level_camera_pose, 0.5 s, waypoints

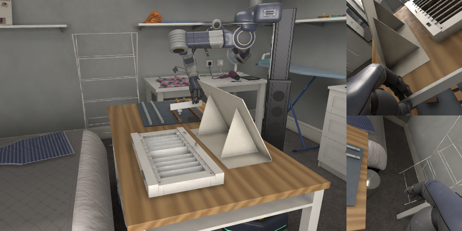R 191 163 1903, 0 100 0, -96 0 29, 96, tips 15 -12 123, 21 106 124, 4 106 125, -13 107 122, -28 104 102. L 111 376 1394, -4 100 -2, -35 0 94, 1, tips 15 -39 124, 24 -54 126, 7 -55 125, -10 -40 63, -21 -39 57. Base. Camera 490, -1 31 95, 100 2 0
R548541726500600500404500529096t500500500i500500500m500500500r500500500l500500500 L528594599496600498465500594001t500500500i500500500m500500500r500500500l500500500 B500500500

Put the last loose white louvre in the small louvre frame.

L515593583485598488425496566000t502488496i498507498m500505498r500499494l500499495
